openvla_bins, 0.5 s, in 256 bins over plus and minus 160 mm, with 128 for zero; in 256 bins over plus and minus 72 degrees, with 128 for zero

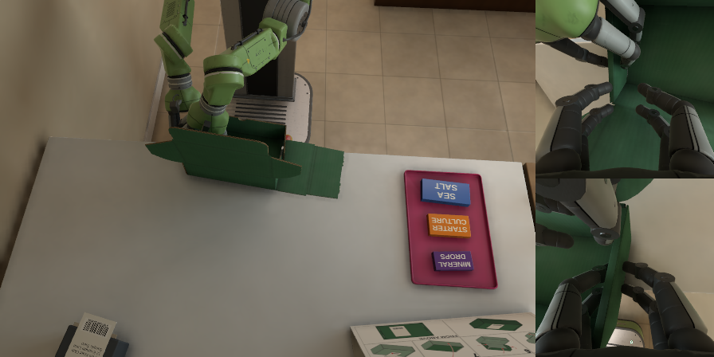R -206 -99 1191, 9 88 46, -99 5 10, 6, tips 18 -18 145, 18 4 145, -18 0 144, -18 -21 146. L -173 -82 1109, -33 53 78, 94 27 22, 34, tips 18 25 146, 18 -25 146, -18 -25 146, -18 25 146. Base. Camera 1932, -1 -43 -90

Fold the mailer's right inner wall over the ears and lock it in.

127 129 127 128 123 117 0 128 128 128 128 128 128 128 128 128 128 128 128 131 126 129 128 122 117 69 128 128 128 128 128 128 128 128 128 128 128 128 128 128 128
